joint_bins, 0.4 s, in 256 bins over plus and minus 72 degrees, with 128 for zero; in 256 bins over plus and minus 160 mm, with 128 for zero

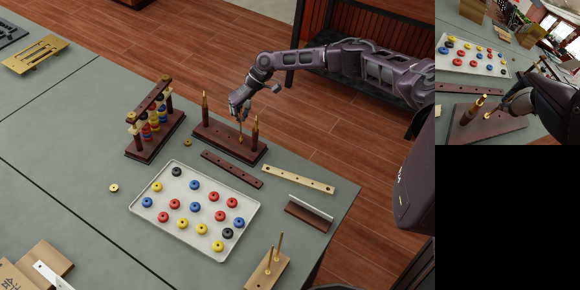R joints 46 59 -60 57 113 -51 -56, 513 -381 148, -7 10 -99, 82 57 0, 0, tips 14 32 105, 14 46 106, 5 37 57, -8 34 51, -18 34 46. Torso joints 820. Base. Camera 336 518 1061, 18 -64 -75, -97 -26 -1

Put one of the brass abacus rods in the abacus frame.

128 128 128 127 128 128 127 1 127 129 128 128 128 128 128 128 128 128 128 128 128 128 128 128 128 128 128
